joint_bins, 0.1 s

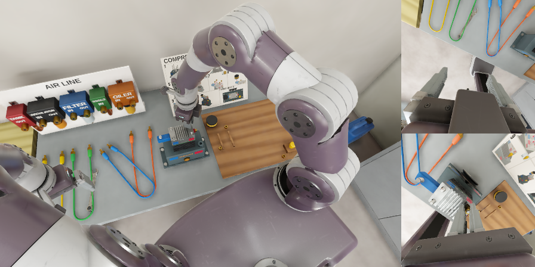R joints -14 32 32 88 0 28 155, 447 -90 211, 0 0 -100, 63 -78 0, 12. L joints 24 13 19 117 0 31 -24, 352 317 321, 0 0 -100, 0 -100 0, 94. Torso joints 864. Base. Camera 63 97 906, 41 -25 -88, -52 -85 0

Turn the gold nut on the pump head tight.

128 128 128 128 128 128 128 74 128 128 128 128 128 128 128 255 128 128 128 128
